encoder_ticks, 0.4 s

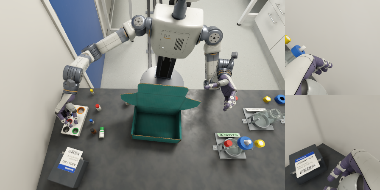R joints 65 52 -33 82 49 -66 79, 732 -407 938, 56 50 -66, 67 -75 0, 2, tips 15 34 124, 16 59 127, 6 44 70, -10 40 62, -21 39 57. L joints 28 17 4 142 18 -73 99, 525 207 1035, 71 -70 8, -70 -71 -7, 96, tips 15 12 123, 21 -106 124, 4 -106 125, -13 -107 122, -28 -104 102. Torso joints 467. Base. Camera 892 -65 1638, -46 -7 -89, -18 98 1
2786,2636,1678,2976,2606,1295,2944,2,15,34,124,16,59,127,6,44,70,-10,40,62,-21,39,57,2370,2242,2092,3667,2253,1220,3180,96,15,12,123,21,-106,124,4,-106,125,-13,-107,122,-28,-104,102,467,0,0,2048

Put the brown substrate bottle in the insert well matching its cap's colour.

2780,2640,1664,3024,2583,1251,2977,35,15,12,124,15,81,125,6,44,74,-10,40,66,-21,39,59,2370,2242,2092,3667,2253,1221,3180,96,15,12,123,21,-106,124,4,-106,125,-13,-107,122,-28,-104,102,467,0,0,2048
